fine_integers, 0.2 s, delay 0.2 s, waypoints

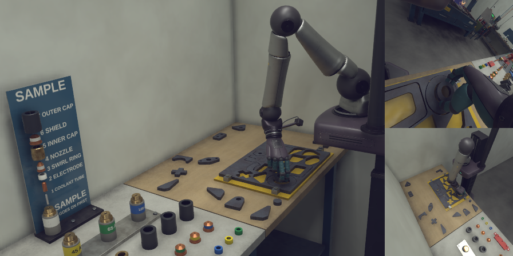R 234 215 43, 0 -2 -100, -63 78 -1, 49, tips 15 12 124, 24 76 125, 6 75 126, -10 43 56, -22 42 51. Base. Camera -361 1495 723, 58 -75 -33, -80 -59 -6
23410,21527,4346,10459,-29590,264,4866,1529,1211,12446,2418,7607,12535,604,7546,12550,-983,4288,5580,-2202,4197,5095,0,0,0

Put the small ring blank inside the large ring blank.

23504,21553,3515,10404,-29631,145,3344,1708,4066,11852,2244,6112,12243,584,6204,12150,-996,4245,5597,-2148,4154,5186,-45,57,-2
